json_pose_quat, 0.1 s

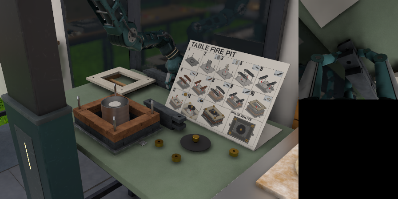R 572 38 21, 13 7 -99, -47 88 0, 41, tips 0 -24 150, 30 17 152, -24 14 151. Base. Camera -457 -827 603, 63 64 -44, 71 -71 -2
{"arm": {"position": [0.572, 0.038, 0.021], "rotation": [0.072, -0.243, 0.967, 0.019], "gripper": 0.041, "thumb": [0.000, -0.024, 0.150], "index": [0.030, 0.017, 0.152], "middle": [-0.024, 0.014, 0.151]}, "base": [0.000, 0.000, 0.000]}

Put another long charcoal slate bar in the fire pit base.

{"arm": {"position": [0.571, 0.033, 0.020], "rotation": [0.072, -0.245, 0.967, 0.017], "gripper": 0.027, "thumb": [0.000, -0.019, 0.148], "index": [0.011, 0.007, 0.145], "middle": [-0.011, 0.006, 0.146]}}
